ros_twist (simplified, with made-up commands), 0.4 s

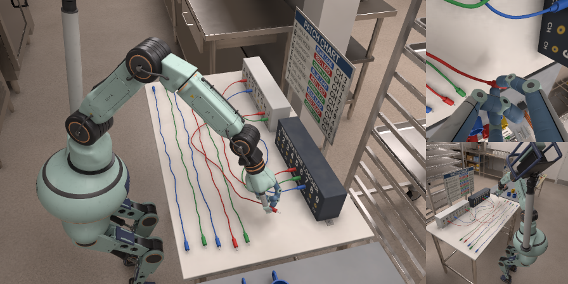R 484 -386 77, 29 -32 -90, 60 -67 43, 17, tips 0 28 101, 11 1 143, -11 2 143. Base. Camera 131 -1050 1037, 18 71 -68, 97 -24 0

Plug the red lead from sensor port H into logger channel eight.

twist: {linear: {x: 0.062, y: 0.030, z: 0.012}, angular: {x: -0.01, y: -0.01, z: 0.71}}
gripper: {position: 0.002}
thumb: {thumb_x: 0.000, thumb_y: 0.000, thumb_z: 0.000}
index: {index_x: 0.000, index_y: 0.000, index_z: 0.000}
middle: {middle_x: 0.000, middle_y: 0.000, middle_z: 0.000}
cmd_vel: {linear: {x: 0.000, y: 0.000}, angular: {z: 0.000}}
